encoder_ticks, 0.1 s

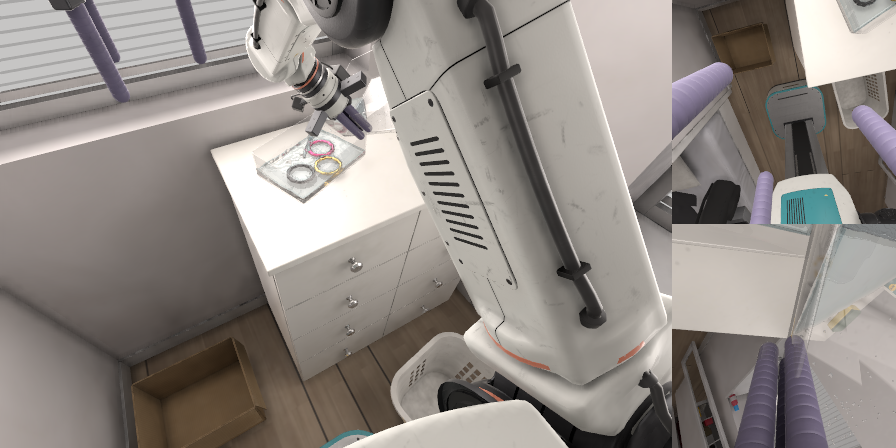R joints 145 -12 -8 90 -7 -77 -47, 625 -376 151, -11 -64 -76, 99 -14 -2, 9. L joints 154 -6 34 62 28 -113 70, 593 -24 372, 0 0 -100, 0 -100 0, 116. Torso joints 743. Camera 125 -38 547, 57 -31 -76, -48 -88 0
3694,1917,1957,3075,1964,1176,1515,9,3796,1975,2432,2750,2363,758,2843,116,743

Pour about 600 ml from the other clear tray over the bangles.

3697,1913,1957,3081,1956,1184,1515,0,3797,1976,2432,2753,2362,761,2841,116,744
